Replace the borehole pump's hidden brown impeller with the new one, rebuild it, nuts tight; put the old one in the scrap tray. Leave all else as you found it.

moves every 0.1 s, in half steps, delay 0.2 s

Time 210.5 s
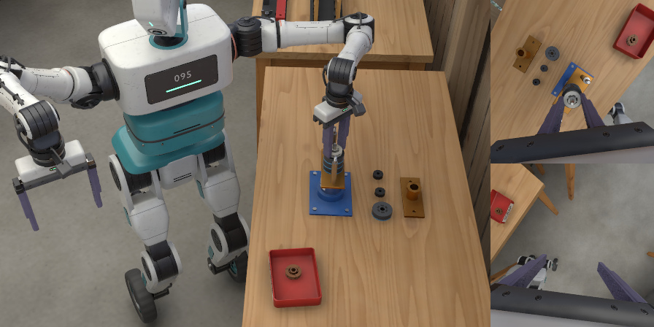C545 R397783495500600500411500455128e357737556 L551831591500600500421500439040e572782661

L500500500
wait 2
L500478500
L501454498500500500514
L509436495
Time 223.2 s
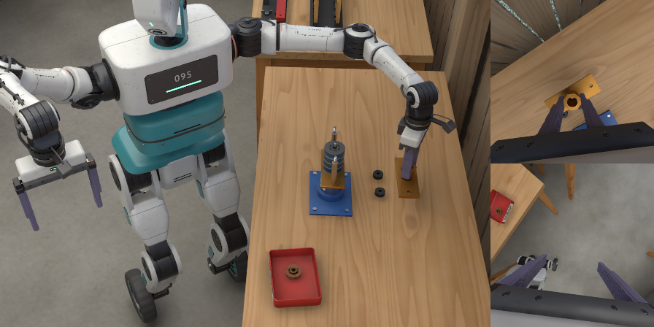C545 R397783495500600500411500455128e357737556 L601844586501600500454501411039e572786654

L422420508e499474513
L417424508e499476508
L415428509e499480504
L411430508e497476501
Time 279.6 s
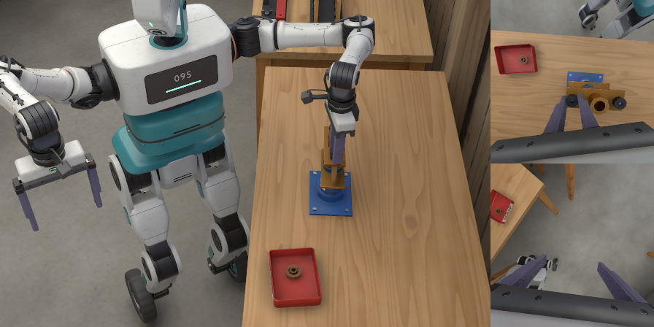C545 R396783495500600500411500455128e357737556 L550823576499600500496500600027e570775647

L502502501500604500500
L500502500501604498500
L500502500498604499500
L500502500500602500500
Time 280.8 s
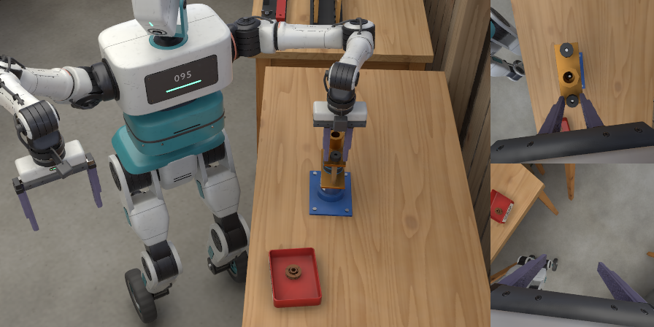C545 R397783495500600500411500455128e357737556 L550823577500600501600500496038e570777646

L500500500500408500500
L500500500500394500500
L500500500500394500500e499492502
L500500500500392500500
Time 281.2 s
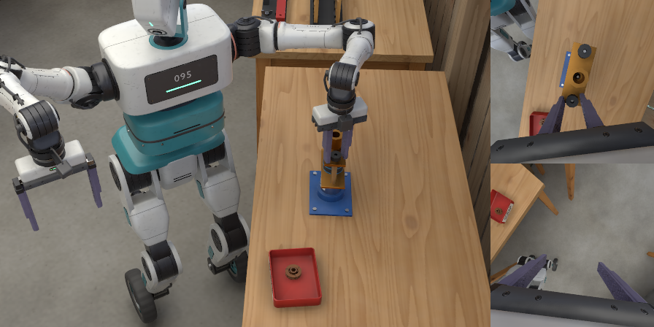C545 R397783495500600500411500455128e357737556 L550823577500600500592500539038e570777646

L500498500498392499500
L500500500500392500500
L500500500500392500500
L500500500500394500500e499492502
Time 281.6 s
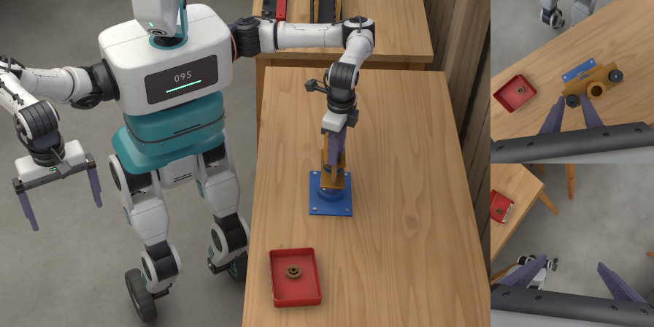C545 R397783495500600500411500455128e357737556 L550823577500600500535500594038e570776646

L500500500500394500500
L500500500500392500500
L500500500498392499500
L500500500498394499500e500490506
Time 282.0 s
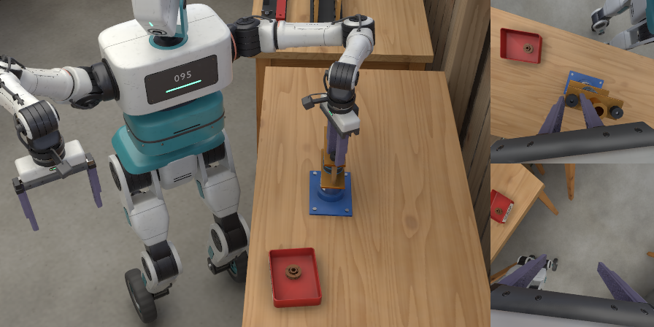C545 R397783495500600500411500455128e357737556 L550823577500600500456500590038e570774647

L500500500499394502500
L500500500499392502500
L500502500500392500500
L500500500500394500500
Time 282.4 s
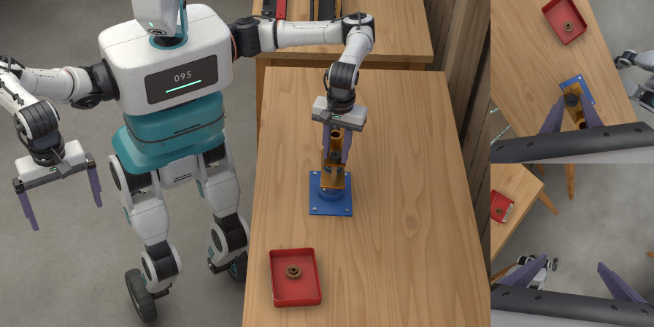C545 R396783495500600500411500455128e357737556 L550823577500600500404500530038e569773647

L500500500500394500500e499488504
L500500500500392500500
L500498500500392500500
L500500500500392500500
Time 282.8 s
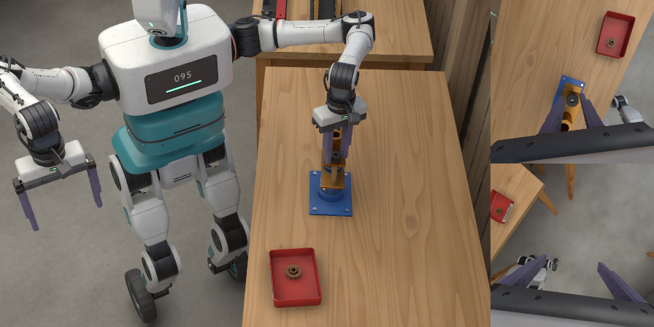C545 R397783495500600500411500455128e357737556 L550823577500600500413500451038e569772648

L500500500500392500500
L500500500500394500500
L500500500500394500500
L500500500500392500500e497488501
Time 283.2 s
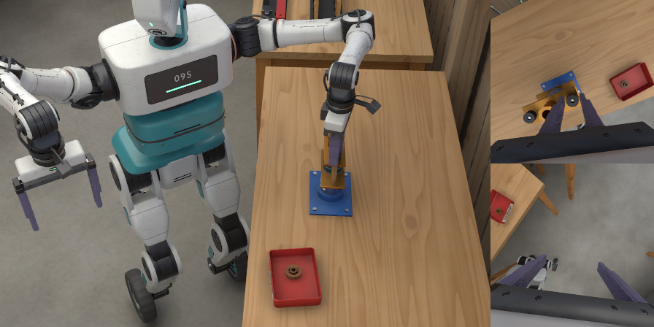C545 R397783495500600500411500455128e357737556 L550823577500600500476500403038e569771648

L500500500500392500500
L500500500500394500500
L500500500500400500500
L500500500500438500500
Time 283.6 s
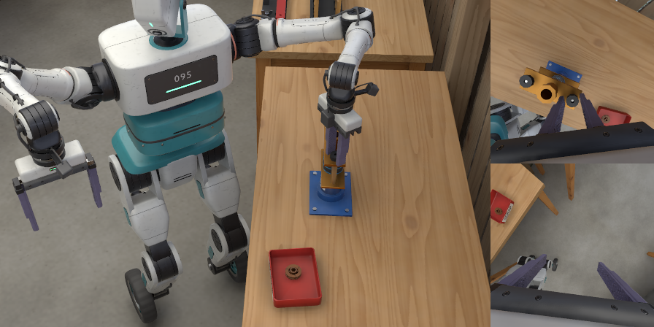C545 R396783495500600500411500455128e357737556 L550823577500600500554500416038e569769648

L500500500500478500500
hold
L500500500500502500462
hold
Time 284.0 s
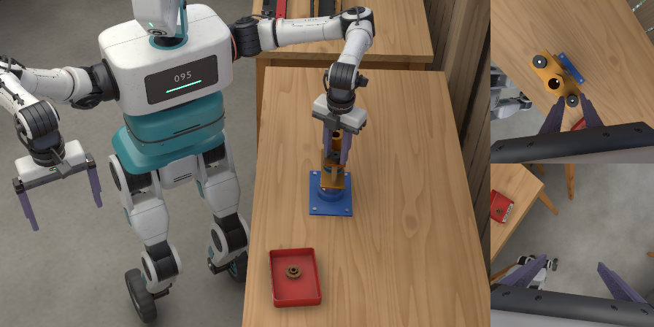C545 R397783495500600500411500455128e357737556 L550823577500600500582500443038e569769648

hold
hold
hold
hold
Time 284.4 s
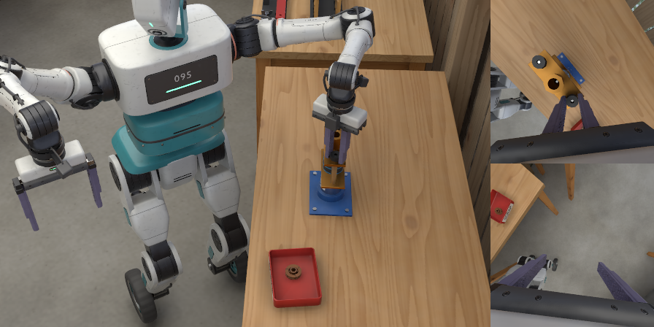C545 R397783495500600500411500455128e357737556 L550823577500600500581500442029e569769648

L500500500500506500500
L500500500500544500500
L500500500500586500500e500500500
L500500500500604500500
L500500500500608500500
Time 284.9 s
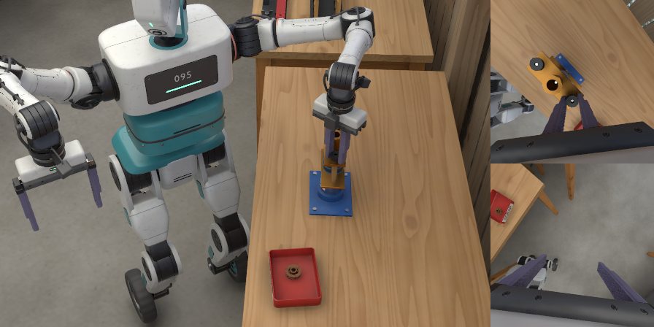C545 R397783495500600500411500455128e357737556 L550823577500600500572500431028e569769648

L500500500500608500500
L499500502500608500500
L499500502500608500500
L499500502500608500500e500498500
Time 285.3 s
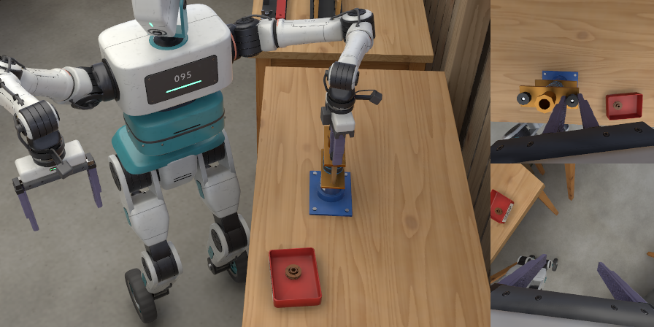C545 R397783495500600500411500455128e357737556 L550823576500600500500500400028e569771648

L499500502501608498500
L499500502501608498500
L499500502500608500500
L499498502502608501500
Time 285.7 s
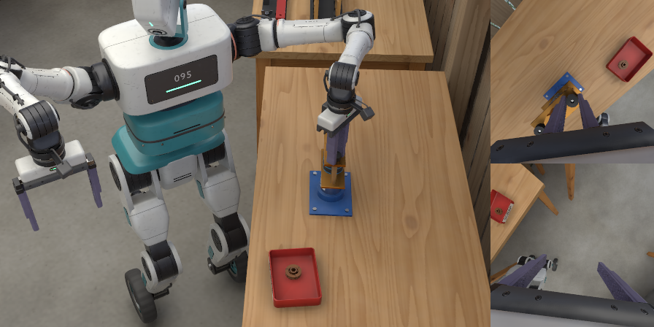C545 R397783495500600500411500455128e357736556 L550823576500600500427500431028e569771648

L499498502501608498500
L499498502500606500500
L499498502501606498500e500500500
L499498502501608498500
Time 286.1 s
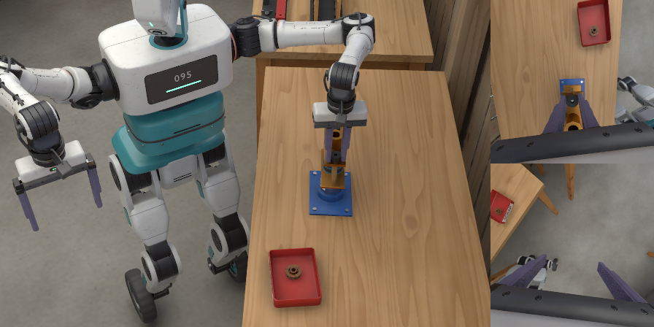C545 R397783495500600500411500455128e357737556 L550824576500600499400500506028e570773647

L499498502500608500500
L501498503501608498500
L501498503501608498500
L502498501500608500500e500500500
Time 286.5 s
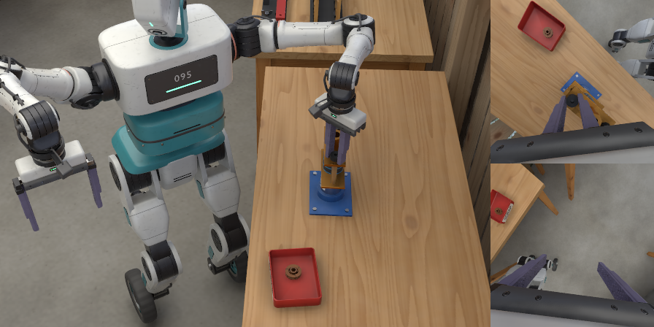C545 R397783495500600500411500455128e357737556 L550824576500600499436500577028e570774647

L500498500500608500500
L500498500501608498500
L500498500500608500500
L500498500500608500500
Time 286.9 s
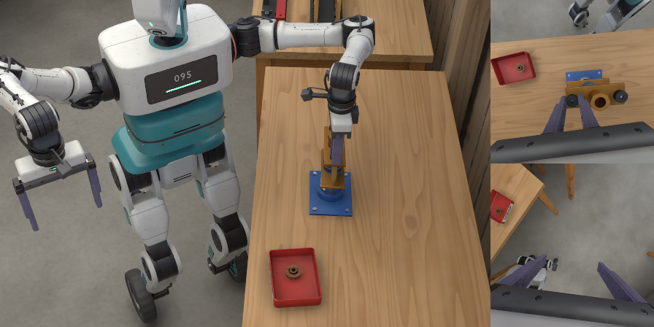C545 R397783495500600500411500455128e357737556 L550824576499600500512500599028e570775647

L500498500500608500500e500500500
L500498500498606499500
L500498500498606499500
L500498500500600500510
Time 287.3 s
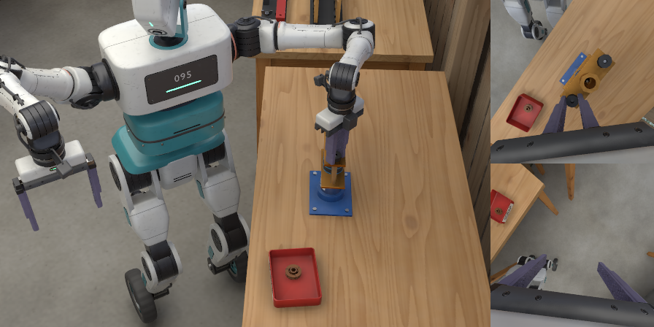C545 R397783495500600500411500455128e357737556 L550824577499600500581500559028e570776646

L500498500500564500500
hold
hold
L500500500500500500500
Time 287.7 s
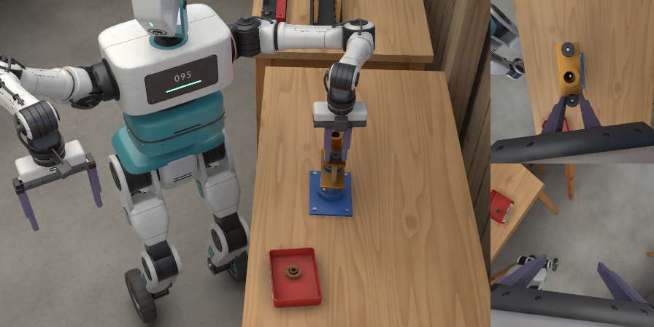C545 R397783495500600500411500455128e357737556 L550823576500600500600500496038e570777646

hold
hold
L500500500500454500500
L500500500500408500500e499492502
L500500500500394500500
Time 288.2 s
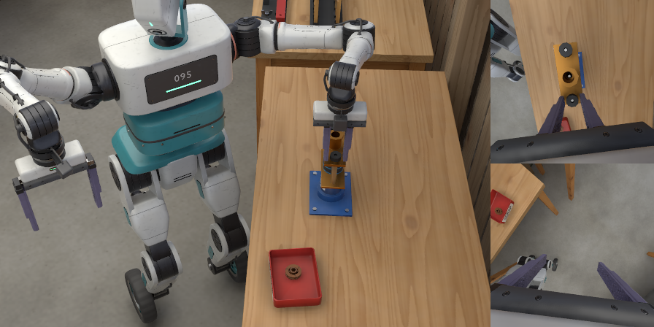C545 R397783495500600500411500455128e357737556 L550823577500600500600500499038e570777646

L500500500500394500500
L500500500500392500500
L500500500500392500500e500494504
L500500500500392500500
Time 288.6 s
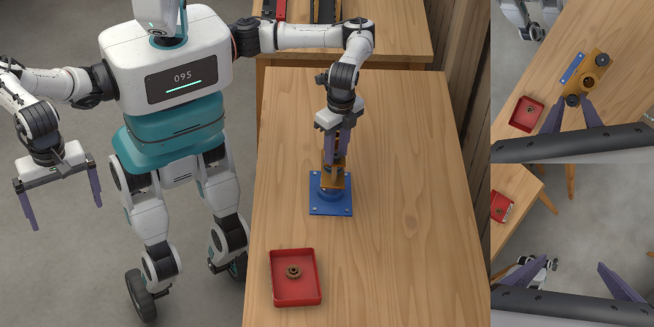C545 R397783495500600500411500455128e357737556 L550823577500600500571500571038e570776646

L500500500499392502500
L500500500499392502500
L500500500500392500500e499492502
L500500500500392500500
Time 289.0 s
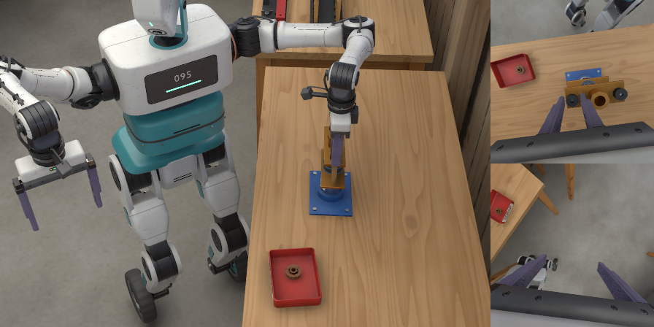C545 R397783495500600500411500455128e357737556 L550823576500600500496500600038e570775646

L500500500500394500500
L500500500500394500500
L500500500500392500500e499488504
L500500500500392500500
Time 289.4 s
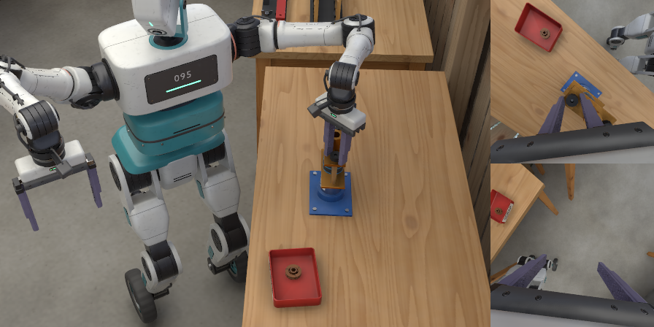C545 R397783495500600500411500455128e357737556 L550823577500600500425500566038e570774647

L500500500500392500500
L500500500500392500500
L500500500500392500500
L500500500500392500500
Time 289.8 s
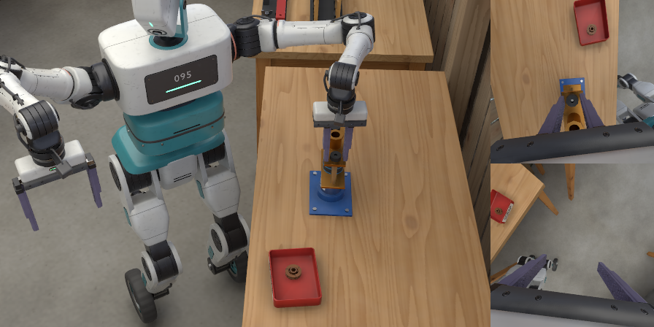C545 R396783495500600500411500455128e357737556 L550823577500600500401500490038e569773647

L500500500500394500500e499488504
L500500500500394500500
L500500500500392500500
L500500500500392500500
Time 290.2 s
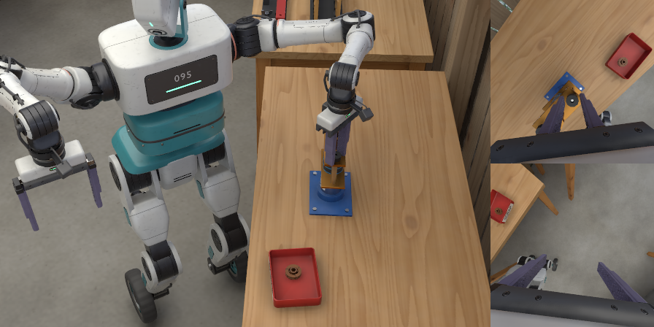C545 R397783495500600500411500455128e357737556 L550823576500600500439500421038e569771647

L500500500500392500500
L500500500500392500500
L500500500500392500500
L500500500500392500500e497488501
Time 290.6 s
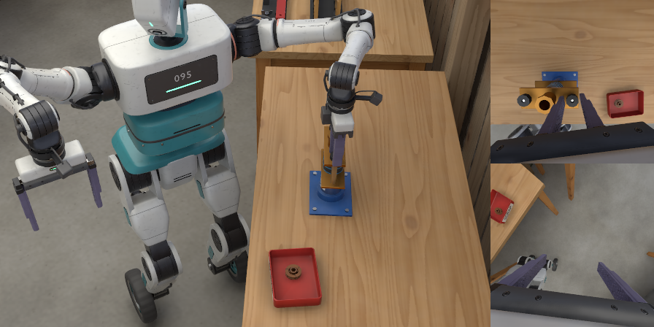C545 R397783495500600500411500455128e357737556 L550823576500600500516500401038e569770648

L500500500500400500500
L500500500500438500500
L500500500
hold
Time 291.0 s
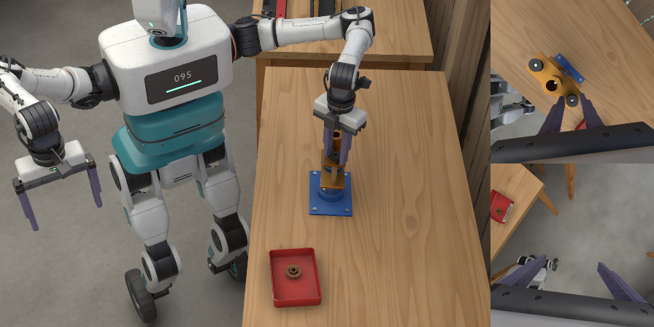C545 R396783495500600500411500455128e357737556 L550823576500600500579500439038e569769648

L500500500500500500462
hold
hold
hold
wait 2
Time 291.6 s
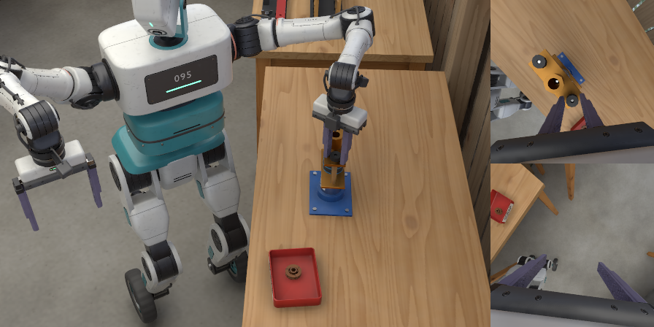C545 R397783495500600500411500455128e357737556 L550823576500600500582500442030e569769648

L500500500500508500500
L500500500500546500500
L500500500500586500500
L500500500500604500500
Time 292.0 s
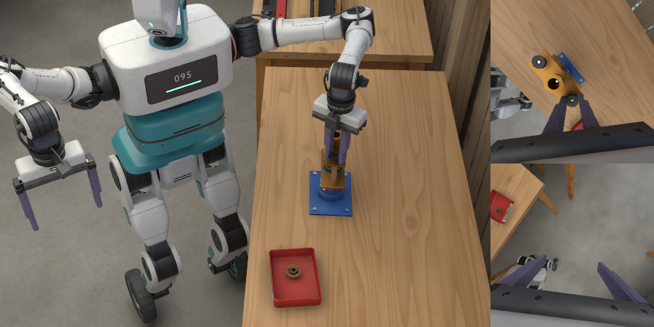C545 R397783495500600500411500455128e357737556 L550823576500600500580500440029e569769648

L500500500500606500500e501504498
L500498500500608500500
L500498500501608498500
L500498500501608498500
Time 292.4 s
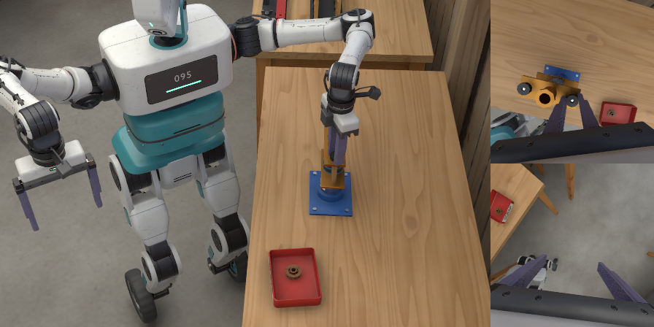C545 R397783495500600500411500455128e357737556 L550823576500600500521500402029e569770648

L499498502500608500500e500500500
L499498502500608500500
L499498502501608498500
L500498500500608500500
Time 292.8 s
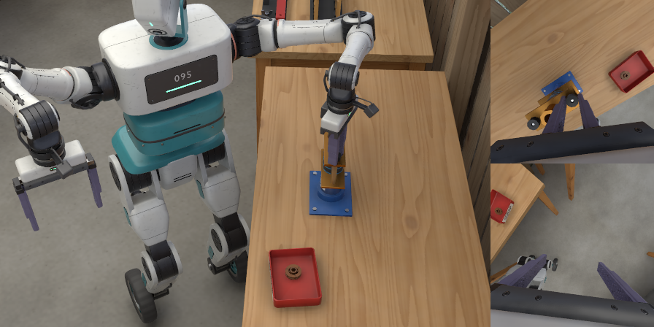C545 R397783495500600500411500455128e357737556 L550824576500600500443500418029e569771648

L500498500500608500500
L500498500501608498500
L499498502500608500500e500500500
L499498502500608500500
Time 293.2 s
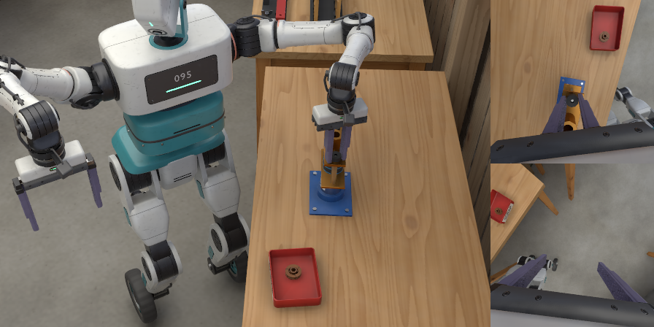C545 R397783495500600500411500455128e357737556 L550824576500600500401500486029e569773647

L499498502500608500500
L500498500500608500500
L500498500500606500500
L500498500498606499500e500500500
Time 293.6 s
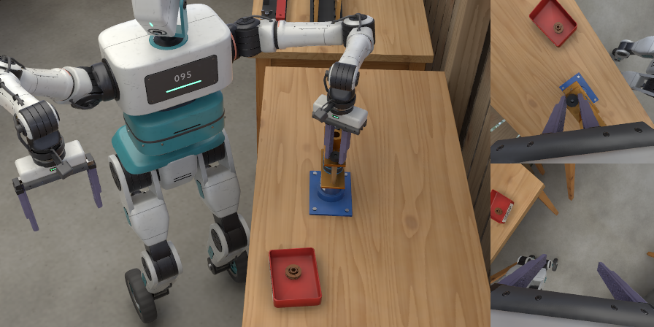C545 R397783495500600500411500455128e357737556 L550824576500600500422500562029e570774647

L500498500498608499500
L500498500498608499500
L500498500500608500500
L500498500500608500500
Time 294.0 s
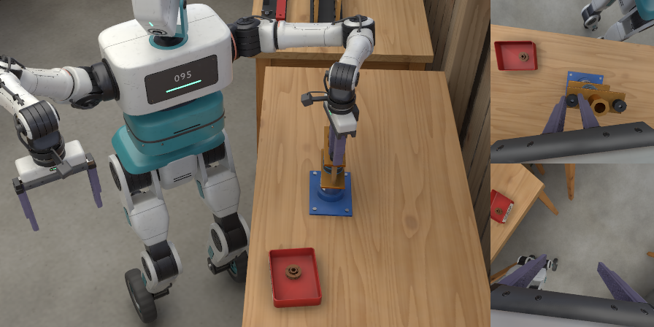C545 R397783495500600500411500455128e357736556 L550824576500600500492500600029e570775646

L500498500500608500500e500500500
L500498500500608500500
L500498500500608500500
L500498500500608500500
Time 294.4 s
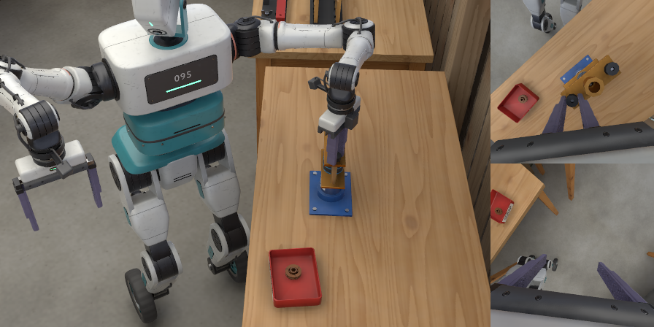C545 R397783495500600500411500455128e357737556 L550824576500600500567500574029e570776646

L500498500500600500510
L500498500500562500500
L500498500500522500500
hold
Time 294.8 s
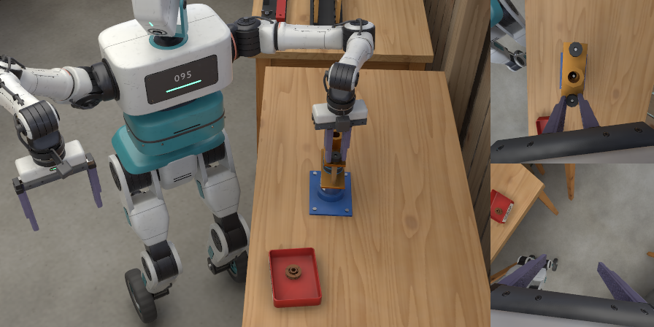C545 R397783495500600500411500455128e357737556 L550824576500600500600500504029e570777646

hold
hold
L500500500500454500500e499490502
L500500500500410500500
L500500500500394500500
